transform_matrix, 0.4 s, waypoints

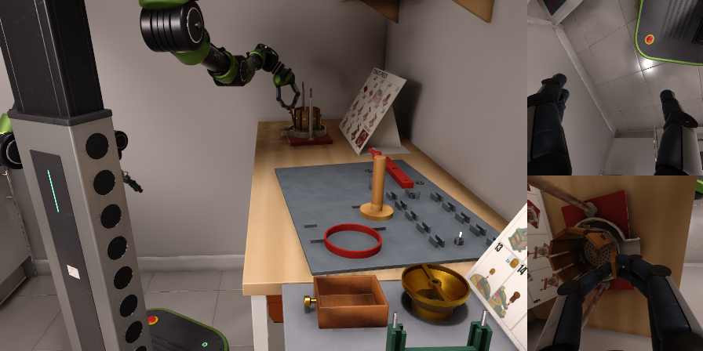R 776 -176 1018, -6 -26 -96, -50 84 -20, 3, tips 0 -11 145, 12 9 147, -12 10 146. L 191 221 746, 30 0 -95, -95 0 -30, 126, tips 0 75 145, 12 -74 147, -12 -74 147. Base. Camera -684 -927 1339, 80 49 -36, 51 -86 -4
right matrix: -0.861 -0.504 -0.062 0.776 -0.473 0.841 -0.263 -0.176 0.185 -0.197 -0.963 1.018; gripper: 0.003; thumb: 0.000 -0.011 0.145; index: 0.012 0.009 0.147; middle: -0.012 0.010 0.146
left matrix: -0.003 -0.955 0.298 0.191 -1.000 0.003 0.001 0.221 -0.002 -0.298 -0.955 0.746; gripper: 0.126; thumb: 0.000 0.075 0.145; index: 0.012 -0.074 0.147; middle: -0.012 -0.074 0.147
base: 0.000 0.000 0.000

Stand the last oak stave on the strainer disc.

right matrix: -0.861 -0.504 -0.062 0.780 -0.473 0.841 -0.264 -0.175 0.185 -0.198 -0.963 1.017; gripper: 0.001; thumb: 0.000 -0.001 0.142; index: 0.012 -0.001 0.143; middle: -0.012 0.003 0.143
